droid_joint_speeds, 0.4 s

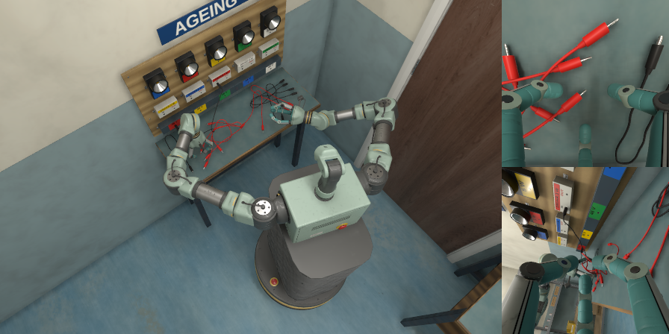R joints 84 42 -112 110 -65 -30 -7, 566 -8 935, 53 85 0, -20 13 -97, 22, tips 0 -19 146, 16 9 146, -17 10 147. L joints 85 53 -87 83 -128 108 132, 541 382 825, 0 0 -100, -73 69 0, 67, tips 0 39 141, 34 -20 141, -40 -23 142. Torso joints 264. Base. Camera -353 350 2298, 44 -11 -89, -31 -95 -3

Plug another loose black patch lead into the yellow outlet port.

[0.00, 0.00, 0.00, 0.00, 0.00, 0.00, 0.00, 0.85, 0.000, 0.000, 0.000, 0.000, 0.000, 0.000, 0.000, 0.000, 0.000, 0.10, -0.04, -0.03, -0.11, 0.01, 0.09, -0.11, 0.57, 0.000, 0.000, 0.000, 0.000, 0.000, 0.000, 0.010, 0.007, -0.003, 0.000, 0.000, 0.000, 0.000]
